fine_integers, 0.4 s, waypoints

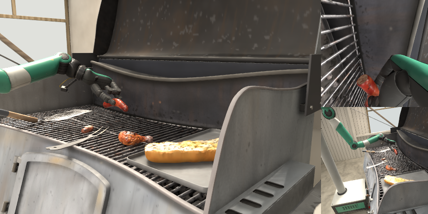R 742 -80 195, 6 -80 -60, 100 5 3, 6, tips 22 39 152, 24 76 154, 9 56 79. Camera -8 -1042 396, 71 67 -19, 69 -73 0
74217,-8043,19457,16175,16794,-7762,586,2225,3940,15230,2421,7578,15411,870,5555,7862

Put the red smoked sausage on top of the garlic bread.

72371,-16920,21421,14751,17803,-7008,0,2212,4333,15136,2446,7236,15319,868,5524,7886
